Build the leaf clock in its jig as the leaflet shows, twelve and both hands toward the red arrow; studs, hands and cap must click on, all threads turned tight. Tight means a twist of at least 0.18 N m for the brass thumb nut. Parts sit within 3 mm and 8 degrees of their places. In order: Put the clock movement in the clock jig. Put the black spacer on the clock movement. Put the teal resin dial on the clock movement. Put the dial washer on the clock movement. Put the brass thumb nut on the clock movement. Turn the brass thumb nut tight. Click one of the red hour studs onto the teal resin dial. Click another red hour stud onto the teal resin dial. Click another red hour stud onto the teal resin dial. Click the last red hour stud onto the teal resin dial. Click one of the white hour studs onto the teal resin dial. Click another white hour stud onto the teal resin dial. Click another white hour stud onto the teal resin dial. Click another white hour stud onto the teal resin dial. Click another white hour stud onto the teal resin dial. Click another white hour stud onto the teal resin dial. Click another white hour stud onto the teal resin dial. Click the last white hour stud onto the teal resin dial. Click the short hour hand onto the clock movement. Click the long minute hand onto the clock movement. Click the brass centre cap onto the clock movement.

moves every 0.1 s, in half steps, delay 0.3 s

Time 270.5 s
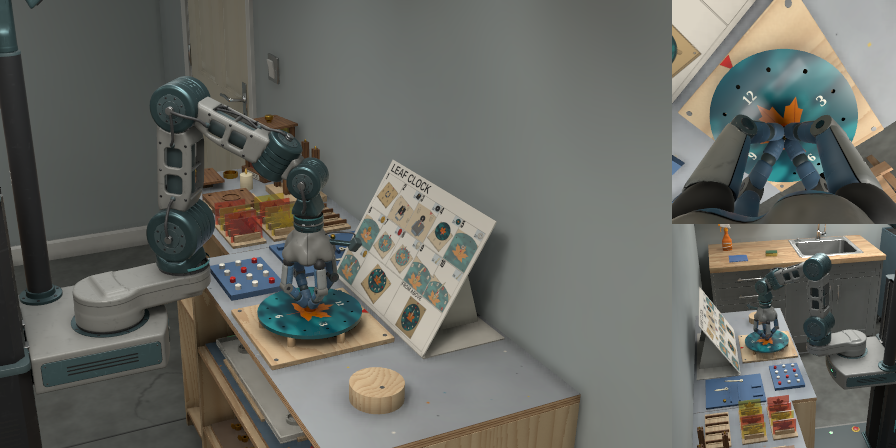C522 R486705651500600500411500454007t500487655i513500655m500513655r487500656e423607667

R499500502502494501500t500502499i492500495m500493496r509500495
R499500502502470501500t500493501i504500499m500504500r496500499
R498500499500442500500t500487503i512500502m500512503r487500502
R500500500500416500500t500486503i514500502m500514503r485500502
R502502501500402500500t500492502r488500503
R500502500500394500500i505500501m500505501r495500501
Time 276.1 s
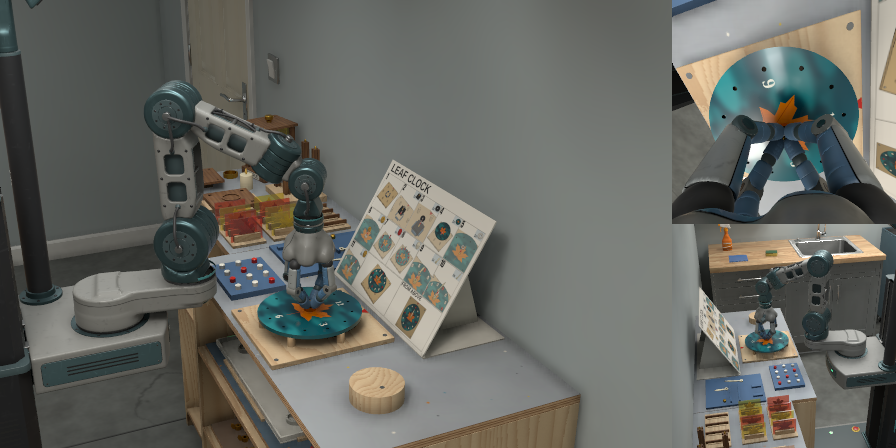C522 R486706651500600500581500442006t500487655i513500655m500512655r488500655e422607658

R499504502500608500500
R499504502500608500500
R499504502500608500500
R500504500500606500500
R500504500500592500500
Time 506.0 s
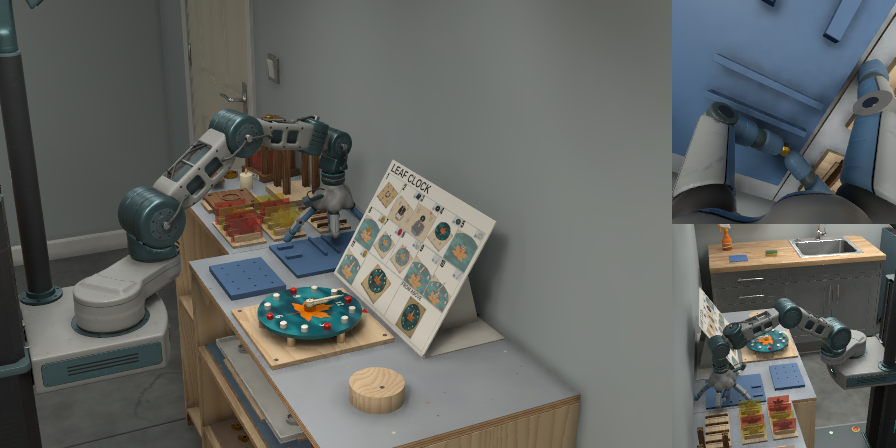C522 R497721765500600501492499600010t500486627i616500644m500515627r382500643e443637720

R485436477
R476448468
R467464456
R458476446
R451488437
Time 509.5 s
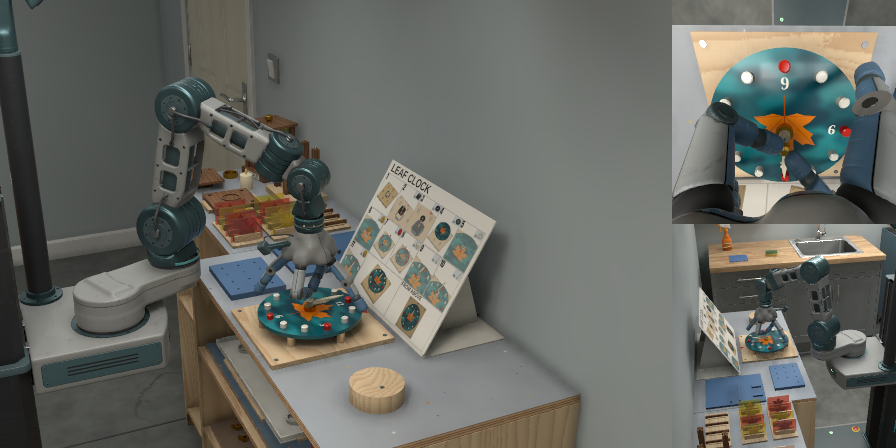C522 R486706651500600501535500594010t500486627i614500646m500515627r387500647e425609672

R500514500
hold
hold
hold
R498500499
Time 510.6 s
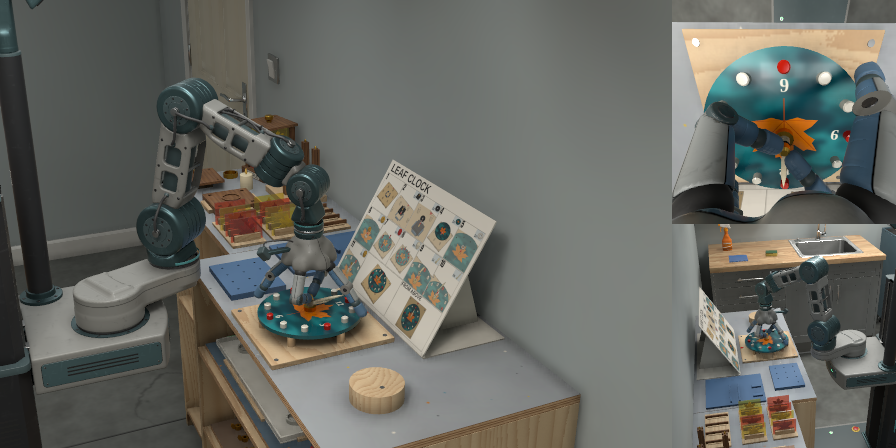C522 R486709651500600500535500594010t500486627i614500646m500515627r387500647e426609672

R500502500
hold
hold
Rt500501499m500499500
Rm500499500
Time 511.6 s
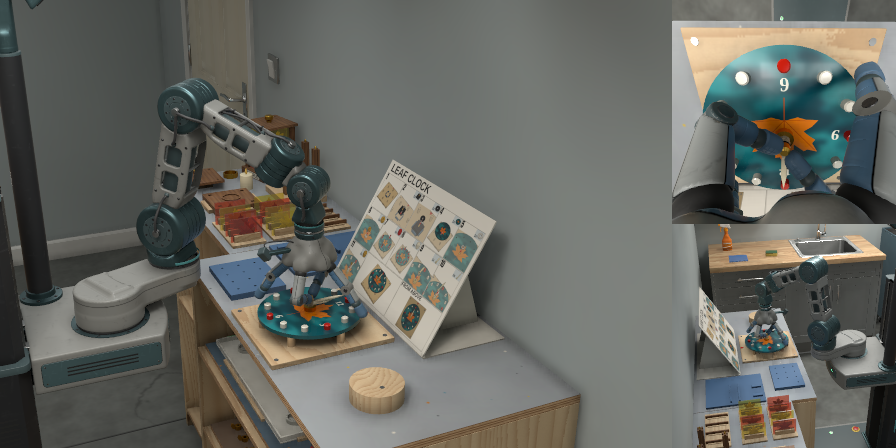C522 R486709651500600501535500594011t500485627i614500646m500515627r387500647e426609672

Rt500499501i506500496r492500494
Ri508500494r491500493
R498492499i507500495m500501501r493500494
R498484499
R500482500i503500498
R500486500r498500498
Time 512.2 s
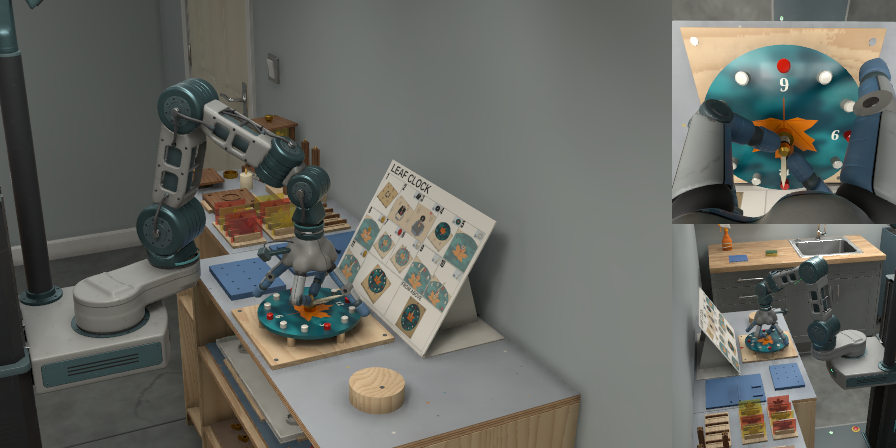C522 R486709651500600500535500594018t500481627i619500642m500518627r381500643e426609672

hold
R500498500r499500499
Rt500505500m500495500
hold
Rt500505500m500495500
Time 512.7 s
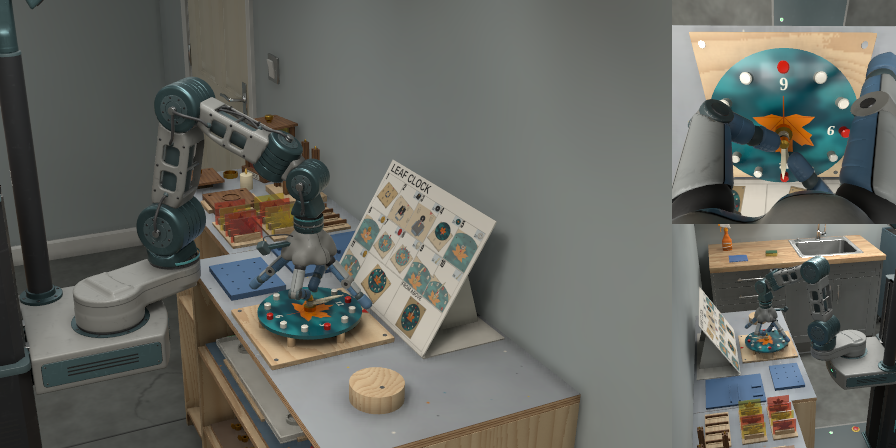C522 R486706651500600500535500594019t500481628i624500638m500519628r376500639e425609672

Rt500505500m500495500
Rt500505500m500495500
Rt500505500m500495500
Rt500505500m500495500
Rt500502500m500497500
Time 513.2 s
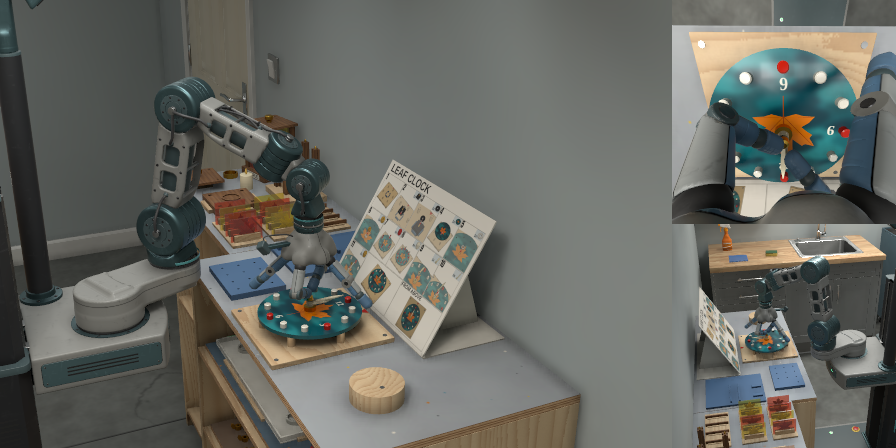C522 R486706651500600500535500594008t500487628i624500638m500514628r376500638e425609672

Rt500501498i499500501m500498498r502500502
R500504500t500502498i497500503m500497498r504500504
R500510500i496500504r505500505
R500514500i496500504
R500514500
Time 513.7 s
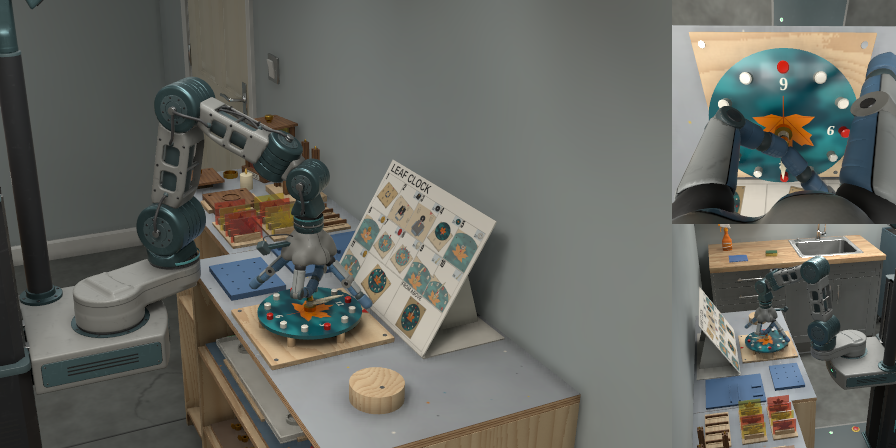C522 R486706651500600500535500594000t500492628i624500638m500509628r376500638e425609672

R500514500i498500502
Rm500499500r501500501
R500502500t500497501i501500499m500502501r499500499
R500494500t500492502i504500497m500507502r497500497
R499498502t500492500i505500495m500511501r495500495
R500506500t500490501m500510501
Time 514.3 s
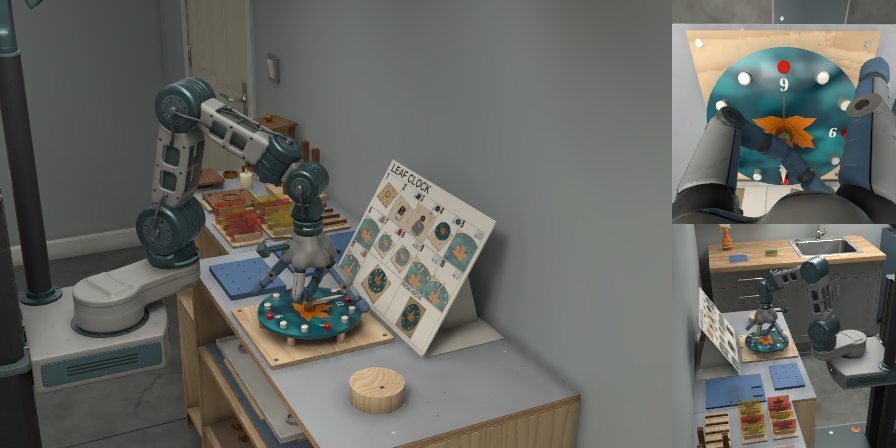C522 R486707651500600500535500594000t500493626i619500643m500508626r381500643e425609672

R500512500i503500497r497500497
R500512500
hold
hold
hold
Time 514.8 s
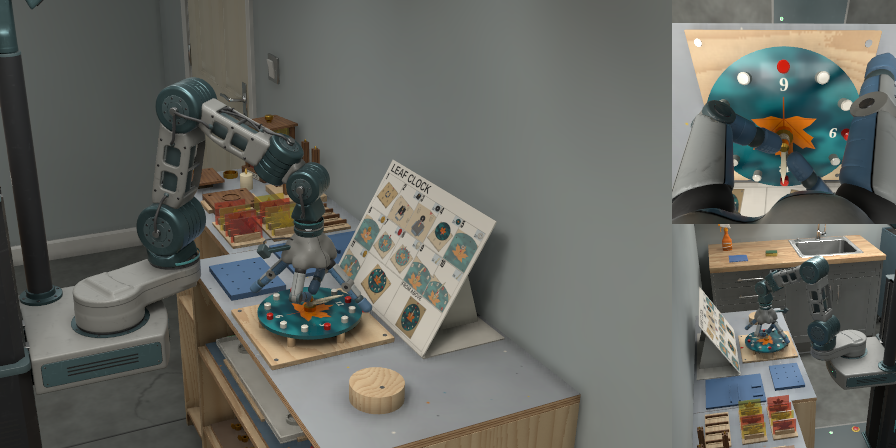C522 R486708651500600500535500594018t500482627i623500639m500519627r377500639e426609672

Rt500505500m500495500
hold
Rt500505500m500495500
Rt500505500m500495500
Rt500501500m500495500
Rm500499499
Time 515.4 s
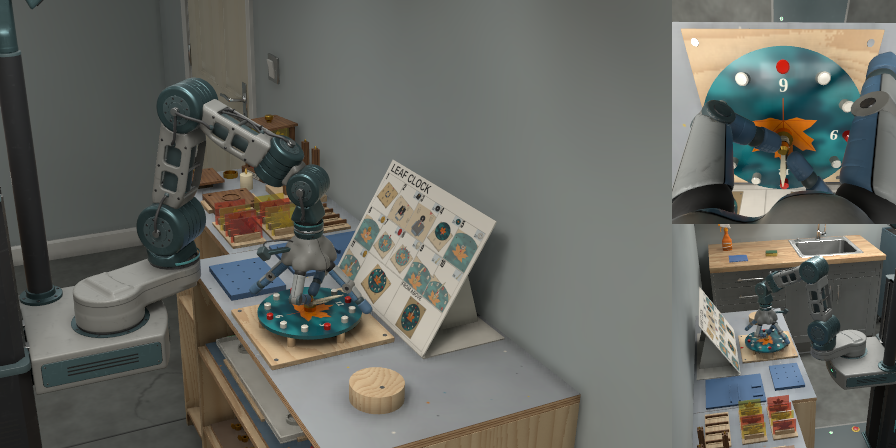C522 R486709651500600500535500594014t500484628i624500638m500517628r376500638e426609672

Rt500501498i499500501m500499498r502500502
Ri497500503r505500505
Rt500503498i496500504m500498498r506500505
R500496500t500502499i496500504r506500505
R500492500i497500503
R500490500r505500503
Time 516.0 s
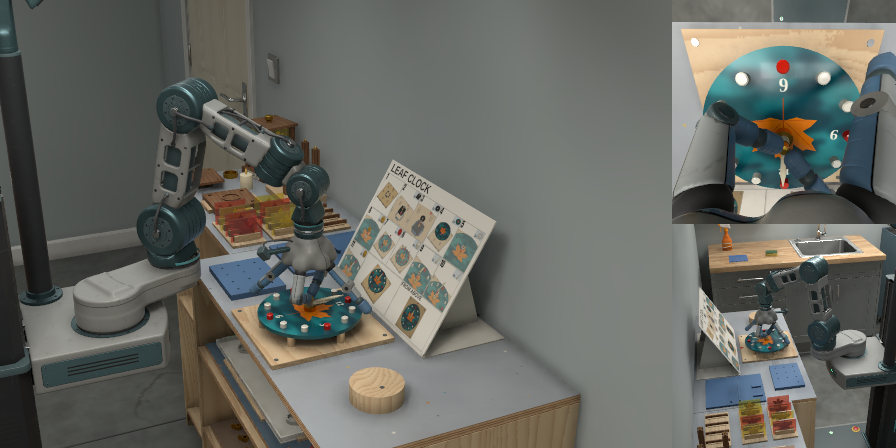C522 R486709651500600500535500594008t500486628i623500639m500514627r378500640e426609672

R500488500i498500501r504500503
R500484500i499500501
R500488500i499500501
R500494500t500504501i506500494m500496502r490500492
hold
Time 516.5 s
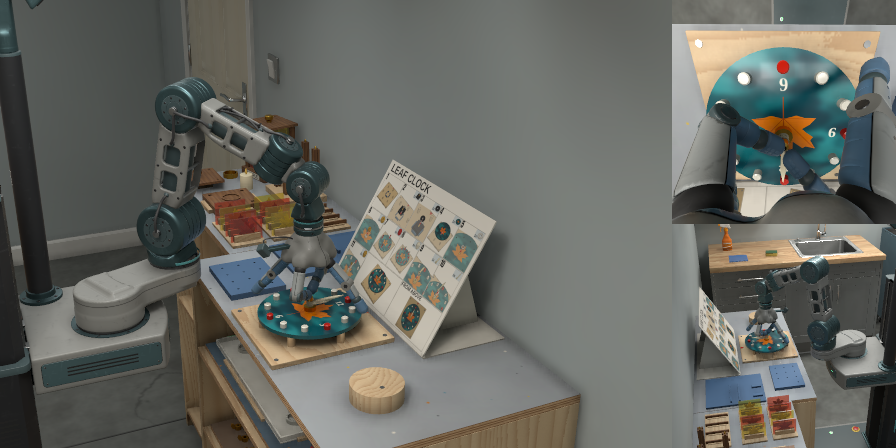C522 R486707651500600500535500594005t500488627i619500643m500512626r385500646e425609672

Rt500505500m500496501
Rt500501500m500499500
R500488500t500497503m500502503
R500468500t500486514m500512513
R500452504t500471524m500527523
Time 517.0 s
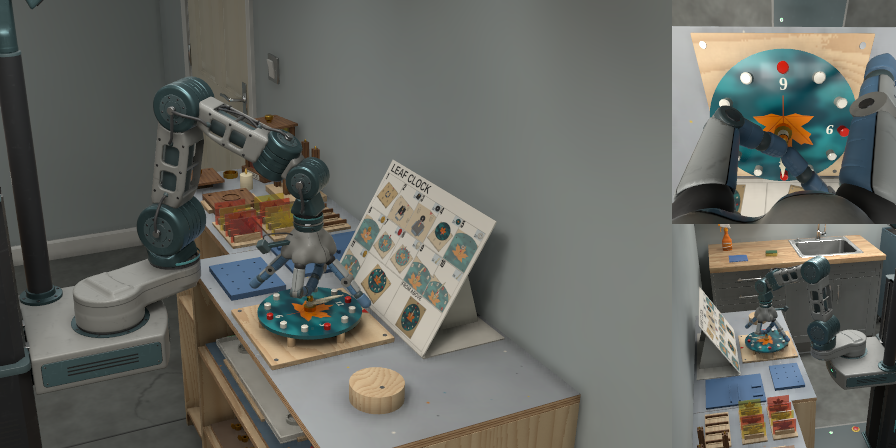C522 R486705651500600500535500594000t500492628i623500639m500509628r378500640e424609673

R498446510t500467523m500532523
R493450530t500476514
R484462556m500516507e465498532
R476476581m500507503
R473486597
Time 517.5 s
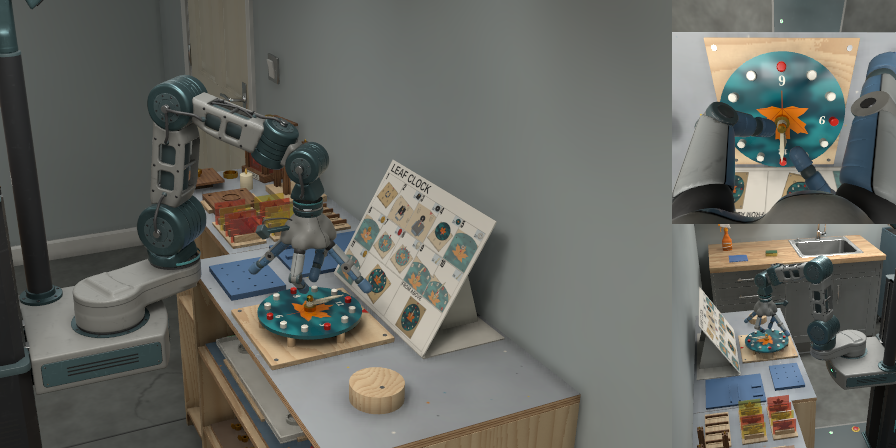C522 R485696652500600500535500594043t500467650i624500638m500529648r376500639e420608674

R473492601
R473494603
R472494605500500500500
R472496605
R473496603
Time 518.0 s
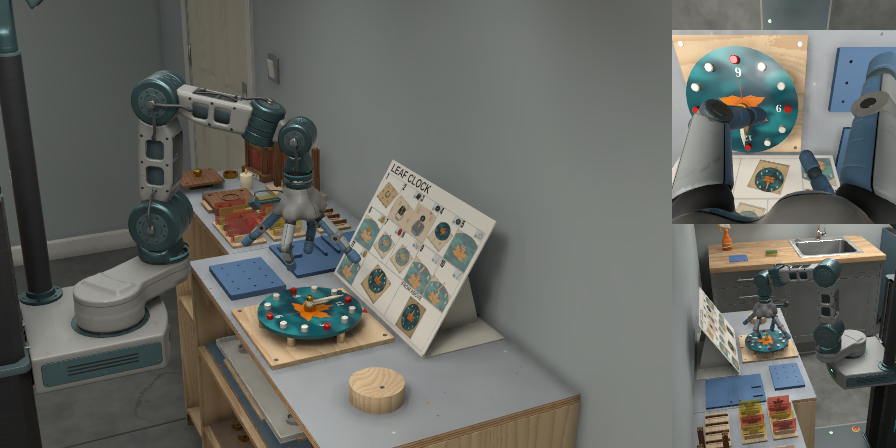C522 R480690673500600500535500594070t500456655i624500638m500544655r376500638e410607682

R473494603
R473494603
R472494598
R477496585
R483498564
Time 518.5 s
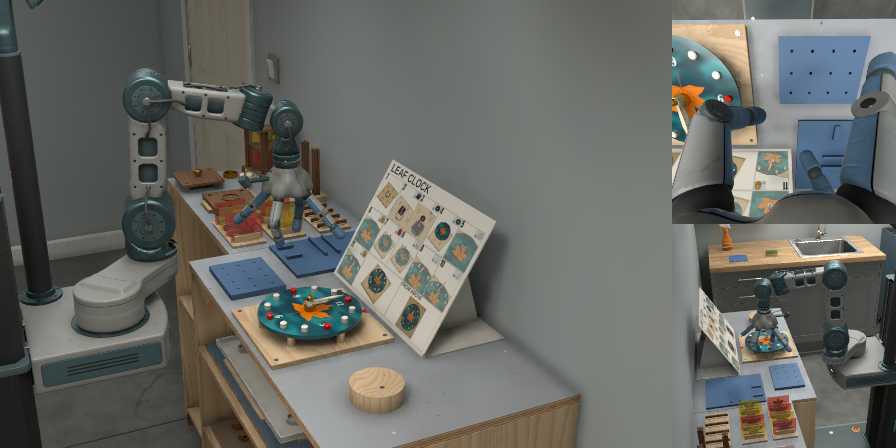C522 R472688701500600499535501594070t500456655i624500638m500545655r376500638e403607687

R490498539
R496498516
hold
hold
hold
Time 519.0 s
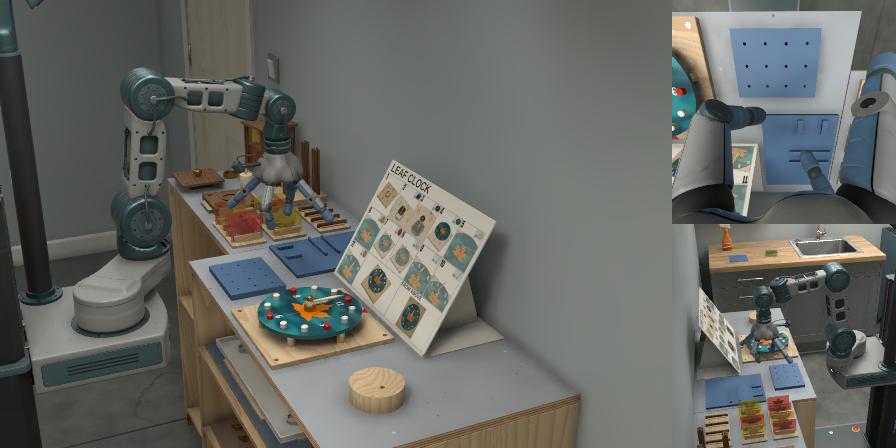C522 R466687721500600499535500594070t500456655i624500638m500545655r376500638e402608691

hold
hold
hold
hold
hold
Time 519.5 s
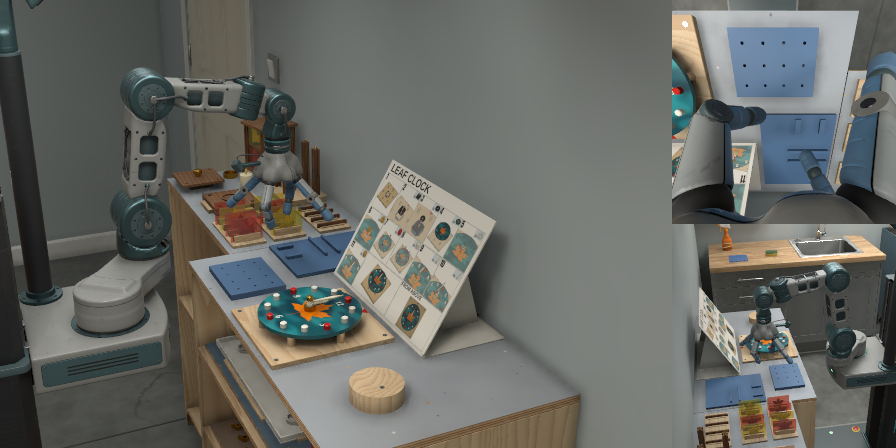C522 R466687722500600500535500594070t500456655i624500638m500545655r376500638e402608691

hold
hold
hold
hold
hold
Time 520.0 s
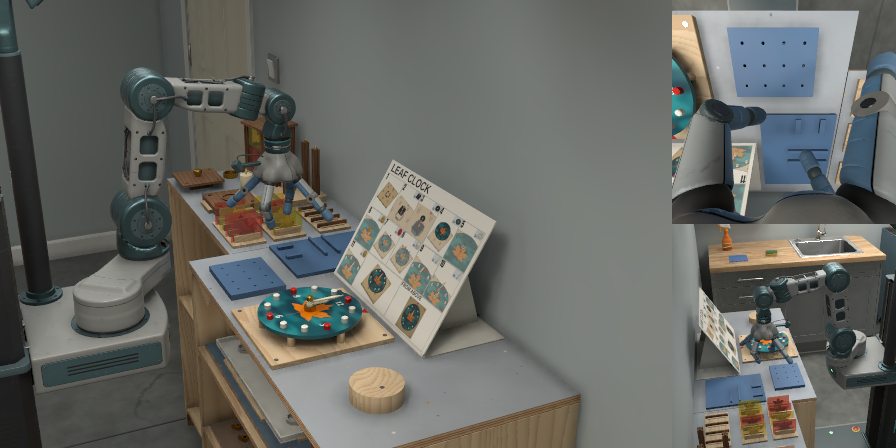C522 R466687722500600500535500594070t500456655i624500638m500545655r376500638e402608691

done
